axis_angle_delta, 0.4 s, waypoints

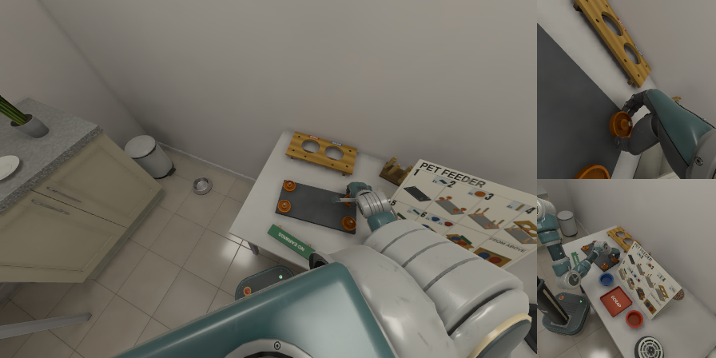R 278 -453 35, -8 -15 -98, 87 -49 0, 46, tips 15 14 124, 24 75 125, 6 75 125, -10 43 56, -22 42 51. Base. Camera 113 -28 725, 47 -17 -86, -35 -94 0

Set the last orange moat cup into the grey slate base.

position: 0.0 0.0 0.0; gripper: 4.9; thumb: 0.0 -0.1 0.0; index: 0.0 0.1 0.0; middle: 0.0 0.1 0.0; ring: 0.0 -0.1 0.0; little: 0.0 0.0 0.0
base: 0.0 0.0 0.0
